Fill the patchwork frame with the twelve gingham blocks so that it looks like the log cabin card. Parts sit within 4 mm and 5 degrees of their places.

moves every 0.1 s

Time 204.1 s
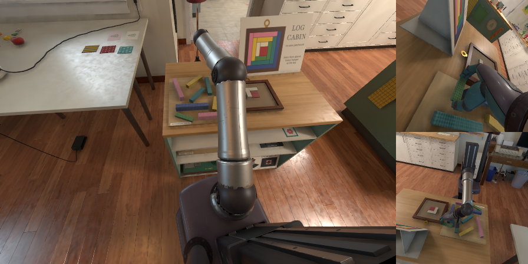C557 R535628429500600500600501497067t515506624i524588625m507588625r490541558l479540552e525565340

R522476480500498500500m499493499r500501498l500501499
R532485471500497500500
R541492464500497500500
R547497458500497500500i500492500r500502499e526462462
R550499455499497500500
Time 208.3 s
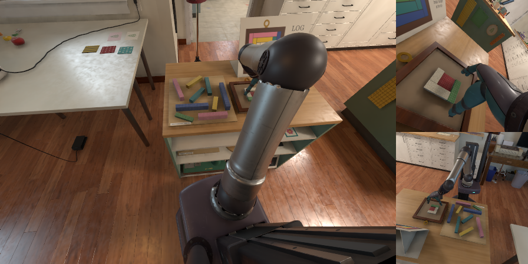C557 R578624392500600500600500510096t515488623i524603625m506606625r490539565l478540558e541537306

R486474494500489500500r500501501
R480485492500484500500r500501501l500500501
R474493490500479500500
R471498489500476500500l500499501
R470499489500475500500
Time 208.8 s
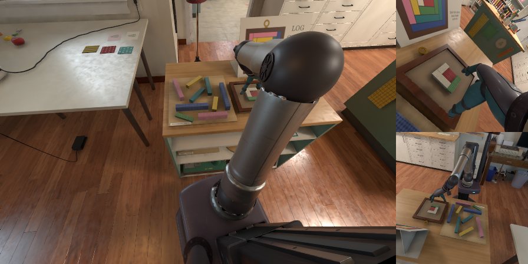C557 R569619389500600500594500534096t515488623i524606624m506606625r490540566l479539559e538533296

R469499489500475500500
R469499489500474500500
R469499488500474500500
R469499488500474500500
R469499488501475500500
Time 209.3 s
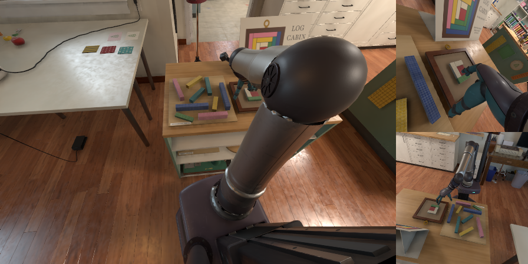C557 R556619385500600500576500565096t515488623i524606624m506606625r490540566l479539560e535530285

R469499488501475501500
R469499489500474501500
R469499489500474500500
R469499489500474500500
R469500489500475500500
